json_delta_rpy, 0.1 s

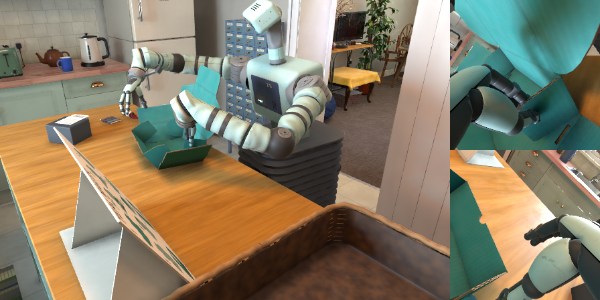R 620 -129 143, -5 19 -98, 88 48 4, 81, tips 13 -10 103, 18 87 105, 4 89 106. L 507 110 67, -3 -8 -100, 33 94 -9, 0, tips 14 -35 104, 18 -43 105, 3 -44 106. Base. Camera 912 1093 522, -44 -80 -41, -88 48 -1

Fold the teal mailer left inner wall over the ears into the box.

{"right": {"position": {"x": -2.4, "y": -8.7, "z": 2.0}, "rotation": {"roll": 0.1, "pitch": -2.0, "yaw": 3.4}}}
